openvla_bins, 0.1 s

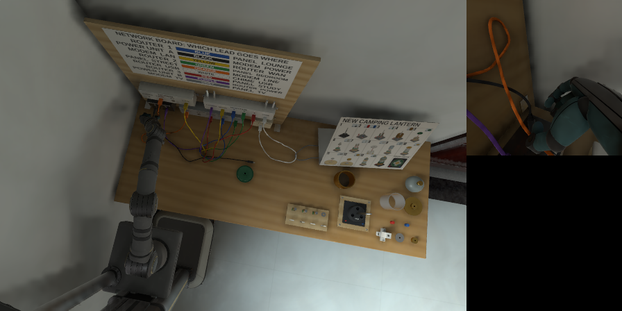R -388 -194 1320, 20 -51 84, -98 -15 14, 16, tips 14 19 90, 14 60 91, 6 36 62. Base. Camera 1356, 1 -19 -98

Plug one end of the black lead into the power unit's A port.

128 128 128 128 128 128 52 128 128 128 128 128 128 128 128 128 128 128 128
